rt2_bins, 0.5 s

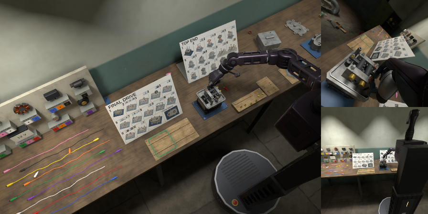R 529 73 181, 2 -1 -100, 9 100 -1, 4, tips 14 26 91, 16 48 92, 6 37 56, -8 35 51, -18 34 45. Base. Camera -44 699 1407, 44 -20 -88, -49 -87 -5

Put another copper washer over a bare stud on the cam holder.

0 128 128 127 127 128 128 250 128 126 129 128 130 130 128 128 128 128 128 128 128 128 128 128 128 128
